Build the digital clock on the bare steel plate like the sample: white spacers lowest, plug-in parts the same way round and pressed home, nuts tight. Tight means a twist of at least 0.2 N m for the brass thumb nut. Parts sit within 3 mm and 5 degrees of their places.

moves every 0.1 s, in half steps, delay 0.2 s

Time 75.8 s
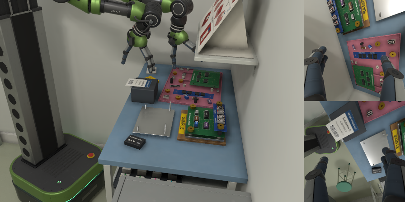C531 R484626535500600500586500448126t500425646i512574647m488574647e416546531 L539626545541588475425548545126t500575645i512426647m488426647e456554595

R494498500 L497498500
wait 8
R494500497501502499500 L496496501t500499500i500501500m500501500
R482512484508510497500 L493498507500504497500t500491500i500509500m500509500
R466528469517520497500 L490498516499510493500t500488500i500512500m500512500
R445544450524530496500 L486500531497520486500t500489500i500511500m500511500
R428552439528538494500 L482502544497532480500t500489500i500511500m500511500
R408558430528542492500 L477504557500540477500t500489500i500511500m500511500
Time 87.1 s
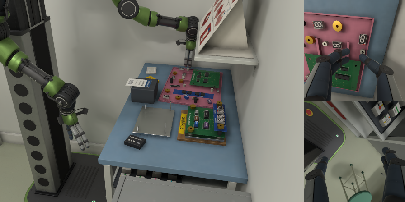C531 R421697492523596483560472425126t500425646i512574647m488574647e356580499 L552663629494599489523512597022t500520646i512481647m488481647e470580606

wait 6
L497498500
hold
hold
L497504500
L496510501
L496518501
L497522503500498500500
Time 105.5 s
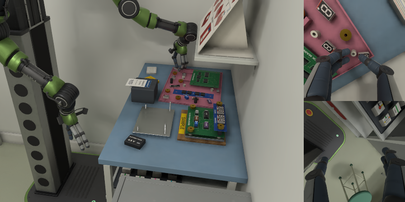C531 R421697492524596483560472425126t500425646i512574647m488574647e356580499 L539669631500600501443499582019t500518644i512482647m488482647e471580606

L494500497t500503503
L494490497
L493482499t500503502
L493476499t500503501
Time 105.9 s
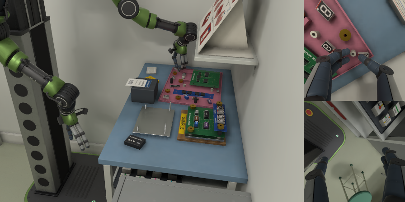C531 R421697492523596483560472425126t500425646i512574647m488574647e356580499 L539669630500600501443499582020t500518645i512482647m488482647e470581606

L494476500t500500499
L497484500t500499499
hold
hold
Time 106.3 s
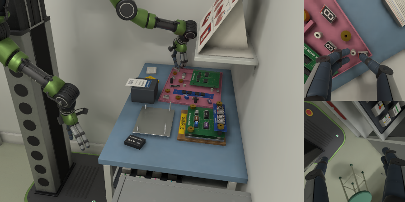C531 R421696492523596483560472425126t500425646i512574647m488574647e356580499 L538665630500600500443500582022t500521646i512482647m488482647e467582606

hold
hold
hold
hold
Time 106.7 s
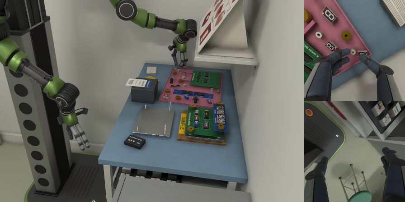C531 R421697492523596483560472425126t500425646i512574647m488574647e356580499 L538665630500600500443500582021t500520646i512482647m488482647e467582606

hold
L499508499t500497499i500502499m500502499
L499518499t500491497i500507498m500507498
L499526499t500496498i500503499m500503499
L500528500t500491497i500507498m500507498
L500526500t500504502i500498501m500498501
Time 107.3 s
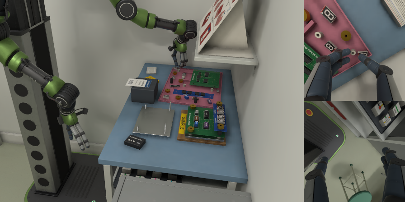C531 R421697492523596483560472425126t500425646i512574647m488574647e356580499 L538668630500600500443500582011t500514644i512486645m488486645e469581606

L497520500
Lt500510504
Lt500512505i500498501m500498501
Lt500514505
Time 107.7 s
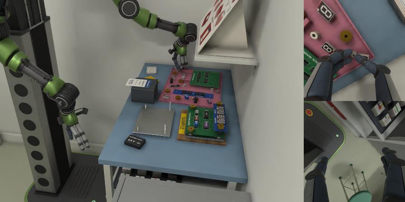C531 R421697492523596483560472425126t500425646i512574647m488574647e356580499 L539670630500600500443500582007t500509642i512485646m488485646e471580606

Lt500515505
Lt500517506
Lt500518506
L499500501500500500500t500520506
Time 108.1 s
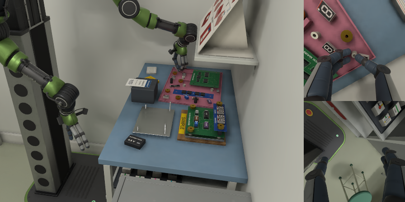C531 R421697492523596483560472425126t500425646i512574647m488574647e356580499 L539670630500600500443500582009t500510642i512484647m488484647e471580606

Lt500521506
Lt500520505
hold
Lt500495499
